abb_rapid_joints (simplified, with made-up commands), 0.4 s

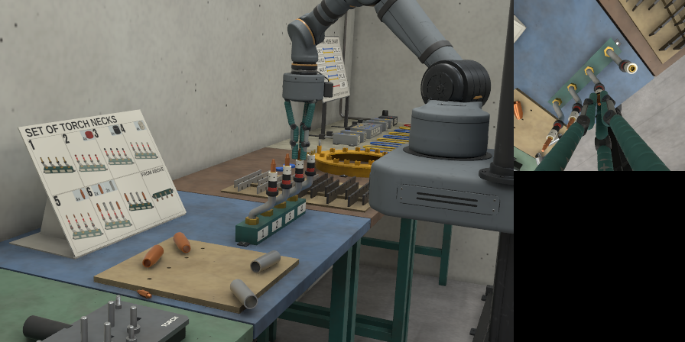R joints 83 -59 39 86 -17 64 139, 462 -327 171, 0 0 -100, 0 -100 0, 9. Torso joints 887. Base. Camera -125 1228 475, 40 -89 -21, -91 -42 3
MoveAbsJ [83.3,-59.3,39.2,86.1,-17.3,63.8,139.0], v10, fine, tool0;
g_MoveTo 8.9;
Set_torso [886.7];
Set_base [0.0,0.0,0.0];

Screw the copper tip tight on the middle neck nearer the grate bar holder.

MoveAbsJ [82.3,-57.9,39.2,86.5,-16.9,63.8,160.0], v20, fine, tool0;
g_MoveTo 0.1;
Set_base [0.0,-0.1,0.0];
